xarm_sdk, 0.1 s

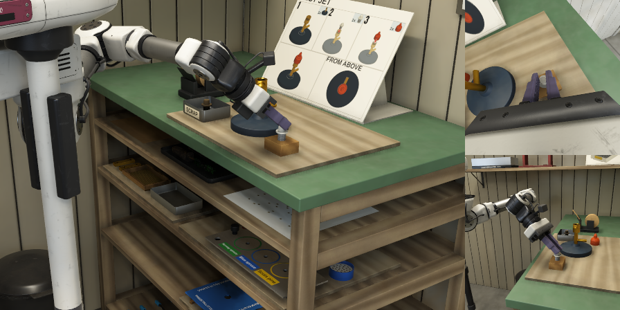R 648 -263 76, 63 -41 -66, -54 -84 0, 15. Base. Camera -562 -996 556, 76 54 -37, 59 -81 2
arm.set_servo_cartesian([648.3, -263.5, 76.3, -180.0, -48.5, -32.9])
arm.set_gripper_position(113)
base.move(0.0, 0.0, 0.0)

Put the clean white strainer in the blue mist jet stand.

arm.set_servo_cartesian([654.9, -254.9, 102.3, -180.0, -48.5, -31.4])
arm.set_gripper_position(1)
base.move(0.1, 0.0, 0.0)
